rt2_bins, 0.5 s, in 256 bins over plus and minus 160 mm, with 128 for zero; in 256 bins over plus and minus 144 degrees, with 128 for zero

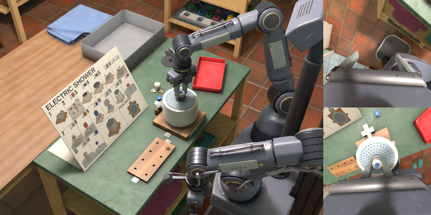R 413 -11 167, 0 0 -100, -32 -95 0, 28. L 129 370 113, 0 0 -100, 42 -91 0, 110. Base. Camera -177 1031 1277, 39 -59 -71, -84 -55 0

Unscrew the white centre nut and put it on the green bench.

0 127 128 129 128 128 185 254 128 128 128 128 128 128 0 128 128 128
